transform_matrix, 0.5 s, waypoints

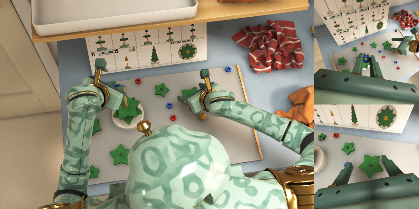R 504 -138 68, 58 27 -77, 42 -91 0, 79. L 462 103 269, 52 -38 -77, -59 -81 0, 18. Base. Camera -66 71 1333, 39 -6 -92, -15 -99 0
right matrix: 0.697 0.417 0.583 0.504 0.320 -0.909 0.268 -0.138 0.642 0.000 -0.767 0.068; gripper: 0.079
left matrix: 0.616 -0.592 0.520 0.462 -0.456 -0.806 -0.378 0.103 0.643 -0.004 -0.766 0.269; gripper: 0.018
base: 0.000 0.000 0.000

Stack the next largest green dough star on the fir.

right matrix: 0.696 0.416 0.586 0.504 0.320 -0.909 0.266 -0.138 0.643 0.002 -0.766 0.067
left matrix: 0.618 -0.589 0.521 0.474 -0.452 -0.808 -0.378 0.085 0.644 -0.001 -0.765 0.268; gripper: 0.016
